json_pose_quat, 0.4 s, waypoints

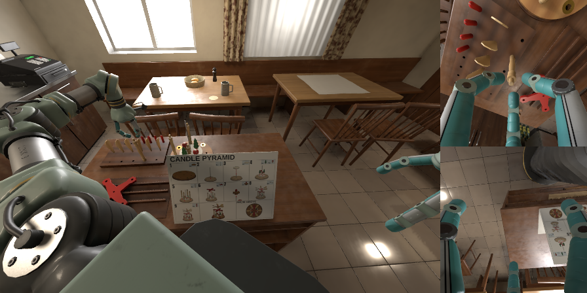R 401 -204 392, 0 0 -100, 0 100 0, 142, tips 0 -82 147, 71 41 147, -71 41 147. L 335 695 217, 0 0 -100, 11 -99 0, 30, tips 0 23 146, 20 -12 146, -19 -11 146. Base. Head 33 44. Camera 93 47 667, 60 39 -70, 54 -84 0
{"right": {"position": [0.401, -0.204, 0.392], "rotation": [0.001, 0.000, -1.000, 0.000], "gripper": 0.142, "thumb": [0.000, -0.082, 0.147], "index": [0.071, 0.041, 0.147], "middle": [-0.071, 0.041, 0.147]}, "left": {"position": [0.335, 0.695, 0.217], "rotation": [0.001, -0.998, -0.055, -0.001], "gripper": 0.030, "thumb": [0.000, 0.023, 0.146], "index": [0.020, -0.012, 0.146], "middle": [-0.019, -0.011, 0.146]}, "base": [0.000, 0.000, 0.000], "head": [0.568, 0.769]}

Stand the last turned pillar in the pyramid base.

{"right": {"position": [0.402, -0.204, 0.391]}, "left": {"position": [0.322, 0.704, 0.206], "rotation": [0.002, -0.998, -0.055, 0.001], "thumb": [0.000, 0.022, 0.146], "middle": [-0.020, -0.010, 0.146]}, "head": [0.569, 0.769]}
